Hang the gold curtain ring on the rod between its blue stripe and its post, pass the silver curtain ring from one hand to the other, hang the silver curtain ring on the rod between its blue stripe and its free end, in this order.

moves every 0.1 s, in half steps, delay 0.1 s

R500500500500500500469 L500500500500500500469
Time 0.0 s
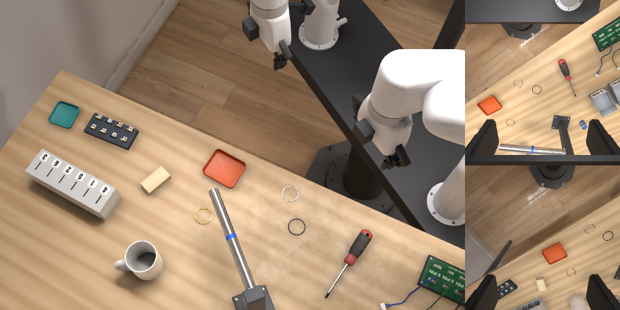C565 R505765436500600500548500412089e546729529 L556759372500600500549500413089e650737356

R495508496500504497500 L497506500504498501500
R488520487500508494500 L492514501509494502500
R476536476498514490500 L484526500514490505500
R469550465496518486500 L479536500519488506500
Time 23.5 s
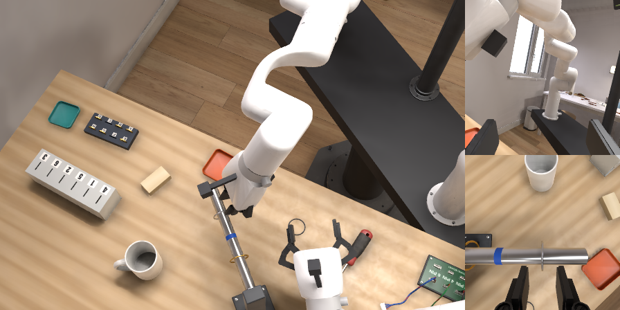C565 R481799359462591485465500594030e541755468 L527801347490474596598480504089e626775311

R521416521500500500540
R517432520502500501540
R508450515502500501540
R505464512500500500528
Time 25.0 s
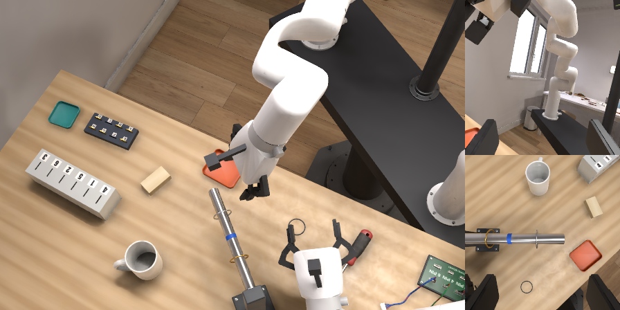C565 R486778364461591485465500594089e541751471 L527801347490474596598480504089e626775311

done
